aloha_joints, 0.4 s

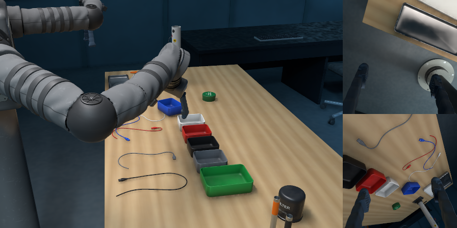R joints 67 60 -67 106 122 -76 17, 538 -187 180, 15 60 -79, -72 61 33, 124. L joints 86 3 76 87 47 130 44, 441 615 226, 0 0 -100, 0 -100 0, 124. Camera 140 -1207 656, 34 84 -42, 92 -38 -1
[1.504, 0.054, 1.330, 1.515, 0.827, 2.278, 0.764, 1.00, 1.171, 1.039, -1.164, 1.852, 2.138, -1.319, 0.303, 1.00]

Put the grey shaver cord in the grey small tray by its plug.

[1.504, 0.055, 1.330, 1.515, 0.827, 2.278, 0.764, 1.00, 1.275, 1.025, -1.215, 1.824, 2.164, -1.609, 0.203, 1.00]
